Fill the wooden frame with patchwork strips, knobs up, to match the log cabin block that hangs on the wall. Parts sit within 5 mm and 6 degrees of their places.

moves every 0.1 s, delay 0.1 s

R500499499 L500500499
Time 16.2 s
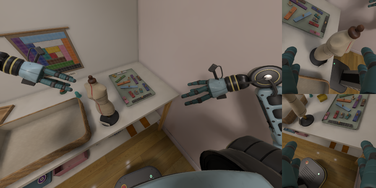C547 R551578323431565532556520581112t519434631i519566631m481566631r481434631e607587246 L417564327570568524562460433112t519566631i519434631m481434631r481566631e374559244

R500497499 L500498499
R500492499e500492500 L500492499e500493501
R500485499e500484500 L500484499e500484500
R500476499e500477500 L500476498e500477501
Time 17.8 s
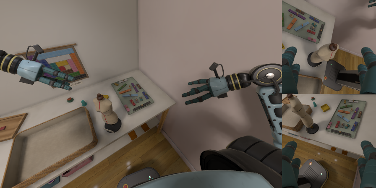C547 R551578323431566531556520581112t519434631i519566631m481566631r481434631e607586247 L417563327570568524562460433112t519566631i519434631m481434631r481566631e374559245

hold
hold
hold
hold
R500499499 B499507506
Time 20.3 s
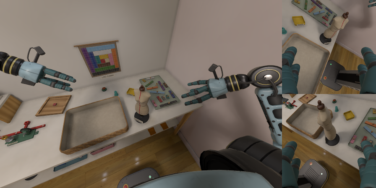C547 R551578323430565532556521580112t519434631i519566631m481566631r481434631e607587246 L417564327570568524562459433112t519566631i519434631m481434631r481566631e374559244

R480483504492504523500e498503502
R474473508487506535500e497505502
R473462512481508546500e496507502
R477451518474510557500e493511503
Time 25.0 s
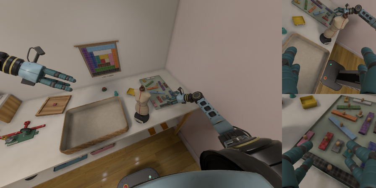C547 R557651378440559554567500574053t519467631i519536631m481536631r481464631e589601274 L417564327570568524562460433112t519566631i519434631m481434631r481566631e374559244

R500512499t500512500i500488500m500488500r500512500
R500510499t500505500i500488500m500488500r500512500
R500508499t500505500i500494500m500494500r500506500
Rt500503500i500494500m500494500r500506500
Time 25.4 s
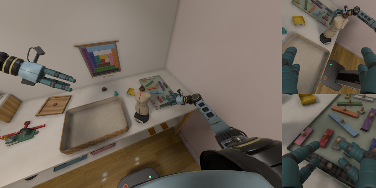C547 R557655378440559554567500574031t519477631i519524631m481524631r481476631e587602274 L417564327570568524562460433112t519566631i519434631m481434631r481566631e374559244

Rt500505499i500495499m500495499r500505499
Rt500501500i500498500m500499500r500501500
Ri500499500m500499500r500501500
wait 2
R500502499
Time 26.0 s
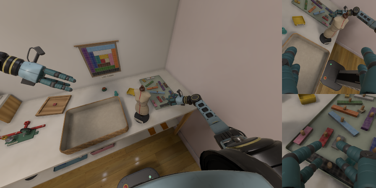C547 R557656378440559554567500574025t519480631i519521631m481521631r481479631e587602274 L417564327570568524562459433112t519566631i519434631m481434631r481566631e374559244

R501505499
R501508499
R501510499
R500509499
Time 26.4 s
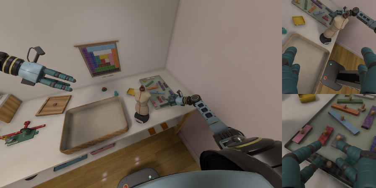C547 R557658378440559554567500574025t519480631i519521631m481521631r481480631e585603275 L417564327570568524562459433112t519566631i519434631m481434631r481566631e374559244

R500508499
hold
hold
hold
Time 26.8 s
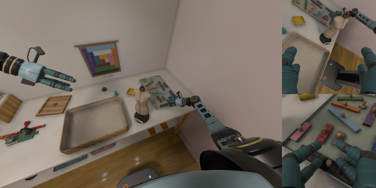C547 R557660378440559554567500574025t519480631i519521631m481521631r481480631e584603276 L417564327570568524562459433112t519566631i519434631m481434631r481566631e374559244

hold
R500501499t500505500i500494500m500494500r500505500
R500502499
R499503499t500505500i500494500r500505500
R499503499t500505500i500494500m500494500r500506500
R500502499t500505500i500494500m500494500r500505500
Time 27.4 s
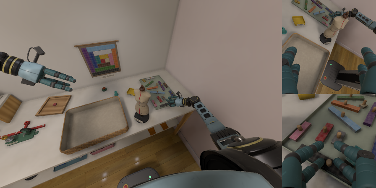C547 R557661378440559554567500574014t519485631i519515631m481515631r481484631e584603276 L417564327570568524562459433112t519566631i519434631m481434631r481566631e374559244

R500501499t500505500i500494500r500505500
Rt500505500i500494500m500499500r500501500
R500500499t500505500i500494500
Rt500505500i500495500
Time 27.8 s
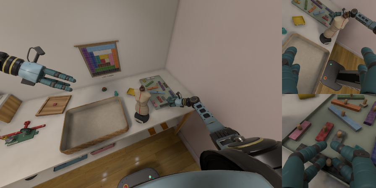C547 R557662378440559554567500574001t519491631i519508631m481513632r481487632e583604277 L417564327570568524562460433112t519566631i519434631m481434631r481566631e374559244

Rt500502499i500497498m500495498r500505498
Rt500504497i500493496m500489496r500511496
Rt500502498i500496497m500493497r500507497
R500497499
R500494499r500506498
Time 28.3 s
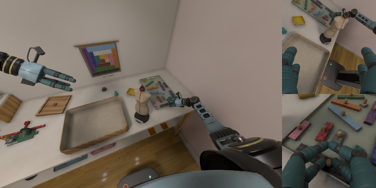C547 R557662378440559554567500574000t519493630i519506630m481512631r481488631e583604276 L417564327570568524562459433112t519566631i519434631m481434631r481566631e374559244

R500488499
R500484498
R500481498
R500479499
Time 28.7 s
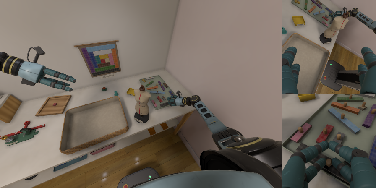C547 R557658378440559554567500574000t519493630i519506630m481512631r481487631e586603275 L417564327570568524562459433112t519566631i519434631m481434631r481566631e374559244

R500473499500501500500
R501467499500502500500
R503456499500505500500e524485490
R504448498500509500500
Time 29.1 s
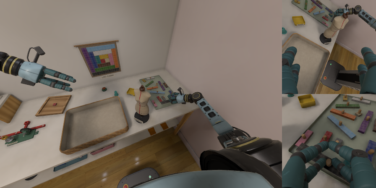C547 R558647378442559556569500572000t519493630i519506630m481512631r481487631e591600272 L417564327570568524562459433112t519566631i519434631m481434631r481566631e374559244

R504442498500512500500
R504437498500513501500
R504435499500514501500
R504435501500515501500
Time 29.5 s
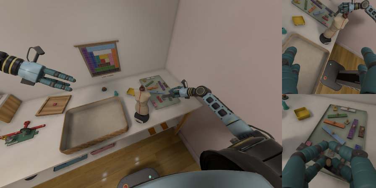C547 R560629378450559563578500563000t519493630i519506630m481512631r481487631e599593269 L417564327570568524562459433112t519566631i519434631m481434631r481566631e374559244

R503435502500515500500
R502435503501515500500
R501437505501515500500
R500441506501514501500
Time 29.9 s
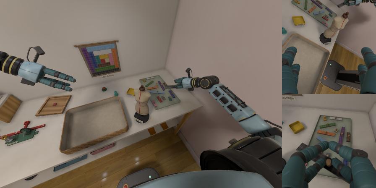C547 R561605380463559572589499546000t519493630i519506630m481512631r481487631e606583269 L417564327570568524562459433112t519566631i519434631m481434631r481566631e374559244

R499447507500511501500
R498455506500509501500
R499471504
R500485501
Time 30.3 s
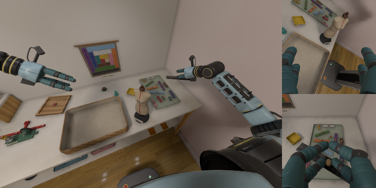C547 R561590382471559575593500536000t519493630i519506630m481512631r481487631e607579273 L417564327570568524562459433112t519566631i519434631m481434631r481566631e374559244

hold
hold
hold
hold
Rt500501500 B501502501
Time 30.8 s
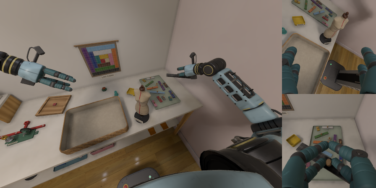C547 R561588383472559576594500535000t519493630i519506630m481512631r481487631e607577274 L417564327570568524562460433112t519566631i519434631m481434631r481566631e374559244

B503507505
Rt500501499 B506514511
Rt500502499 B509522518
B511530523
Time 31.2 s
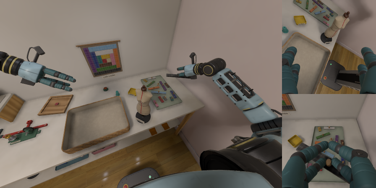C547 R560588383471559575594501535000t519492630i519506630m481512631r481487631e603577275 L416564327569568524562460433112t519566631i519434631m481434631r481566631e371559243

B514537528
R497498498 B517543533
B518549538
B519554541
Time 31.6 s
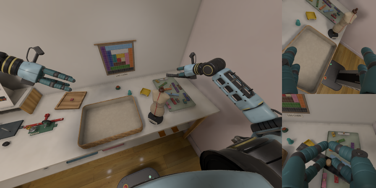C547 R560588383471559575594500535000t519493630i519506630m481512631r481487631e602577276 L416564327570568524562460433112t519566631i519434631m481434631r481566631e370559242

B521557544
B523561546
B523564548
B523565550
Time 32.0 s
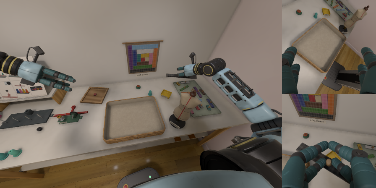C547 R561588383471559575594500535000t519493630i519506630m481512631r481487631e601577276 L417564327570568524562460433112t519566631i519434631m481434631r481566631e369559242

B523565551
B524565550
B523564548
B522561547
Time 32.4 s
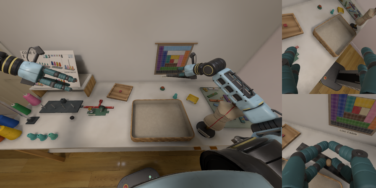C547 R561588383471559575594500535000t519493630i519506630m481512631r481487631e607577274 L417564326570568524562459433112t519566631i519434631m481434631r481566631e374559244

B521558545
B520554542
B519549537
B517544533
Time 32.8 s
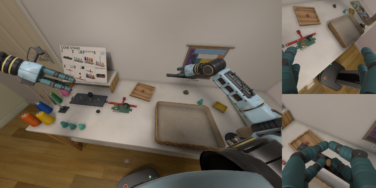C547 R561588383472559575594500535000t519493630i519506630m481512631r481487631e604577275 L417564326570568524562459433112t519566631i519434631m481434631r481566631e372559242

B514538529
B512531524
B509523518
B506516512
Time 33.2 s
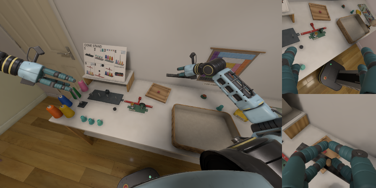C547 R561588383472559576594500535000t519493630i519506630m481512631r481487631e607577274 L417564326570567524562459433112t519566631i519434631m481434631r481566631e374559243

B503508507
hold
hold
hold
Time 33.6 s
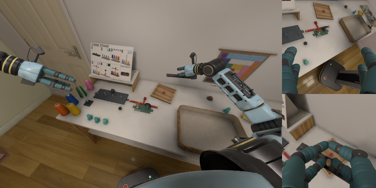C547 R561588383472559576594500535000t519493630i519506630m481512631r481487631e607577274 L417564327570568524562459433112t519566631i519434631m481434631r481566631e375559244

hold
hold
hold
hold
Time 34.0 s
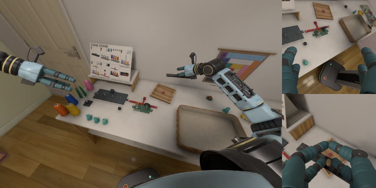C547 R561588383471559575594500535000t519493630i519506630m481512631r481487631e607577274 L417564327570568524562459433112t519566631i519434631m481434631r481566631e374559244

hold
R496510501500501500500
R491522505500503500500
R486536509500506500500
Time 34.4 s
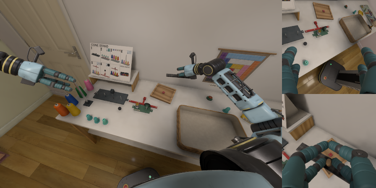C547 R561589383472559576594500535000t519493630i519506630m481512631r481487631e606578274 L417564327570568524562460433112t519566631i519434631m481434631r481566631e374559244

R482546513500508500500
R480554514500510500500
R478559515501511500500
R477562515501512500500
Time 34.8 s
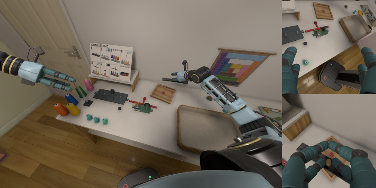C547 R555606388479559578597501525000t519493630i519506630m481512631r481487631e598588278 L417564327570568524562460433112t519566631i519434631m481434631r481566631e374559244

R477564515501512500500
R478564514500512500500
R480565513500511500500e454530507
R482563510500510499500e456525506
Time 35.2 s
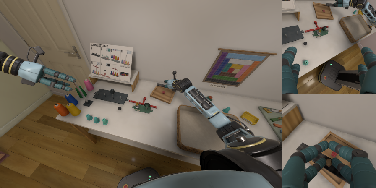C547 R548628394490559580599501512000t519493630i519506630m481512631r481487631e583601281 L417564327570568524562460433112t519566631i519434631m481434631r481566631e374559244

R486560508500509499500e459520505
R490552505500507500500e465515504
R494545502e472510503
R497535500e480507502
